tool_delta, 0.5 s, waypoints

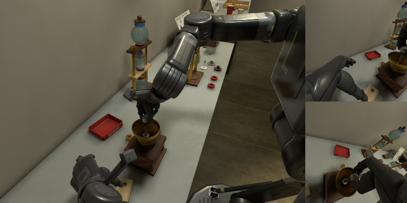R -12 440 519, 0 100 0, -44 0 90, 19, tips 14 28 124, 24 62 126, 6 63 125, -10 43 56, -22 42 51. L -124 487 338, 20 83 53, 80 17 -57, 96, tips 15 12 123, 21 -106 124, 4 -106 125, -13 -107 122, -28 -104 102. Base. Camera 650, 1 58 81, 100 -2 0

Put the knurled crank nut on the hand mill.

R500498502500499535506t501496500i500504500m500503501r500500500l501499501 L500500501 B500500500
